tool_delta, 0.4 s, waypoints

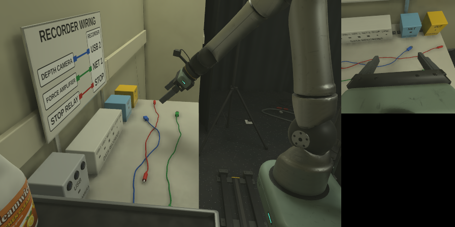R -13 370 947, -69 70 16, 15 -8 99, 110. Base. Camera 537, 1 44 90, 100 -2 0

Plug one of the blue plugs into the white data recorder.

R492462530496497516500 B500500500
